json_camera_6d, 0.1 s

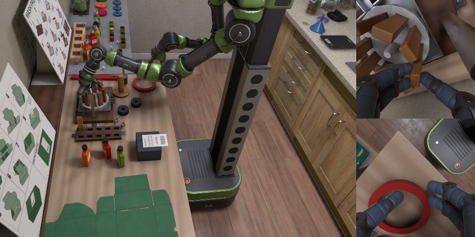R -119 -279 1838, -9 72 69, 85 41 -32, 32, tips 0 -25 145, 12 24 146, -12 24 147. L -459 -132 1566, -29 53 80, -48 65 -59, 8, tips 0 13 145, 12 -12 147, -12 -11 147. Base. Camera 1170, 9 -71 -69
{"right": {"position": [-0.119, -0.279, 1.838], "rotation": [0.515, -0.563, 0.647, 0.853, 0.412, -0.320], "gripper": 0.032, "thumb": [0.000, -0.025, 0.145], "index": [0.012, 0.024, 0.146], "middle": [-0.012, 0.024, 0.147]}, "left": {"position": [-0.459, -0.132, 1.566], "rotation": [0.830, 0.554, -0.068, -0.480, 0.646, -0.594], "gripper": 0.008, "thumb": [0.000, 0.013, 0.145], "index": [0.012, -0.012, 0.147], "middle": [-0.012, -0.011, 0.147]}, "base": [0.000, 0.000, 0.000]}

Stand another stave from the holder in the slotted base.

{"right": {"position": [-0.119, -0.279, 1.838], "rotation": [0.515, -0.563, 0.646, 0.853, 0.412, -0.320], "gripper": 0.032, "thumb": [0.000, -0.025, 0.145], "index": [0.012, 0.024, 0.146], "middle": [-0.012, 0.024, 0.147]}, "left": {"position": [-0.460, -0.126, 1.572], "rotation": [0.830, 0.554, -0.068, -0.480, 0.646, -0.594], "gripper": 0.000, "thumb": [0.000, 0.003, 0.141], "index": [0.012, -0.003, 0.143], "middle": [-0.012, -0.003, 0.143]}, "base": [0.000, 0.000, 0.000]}
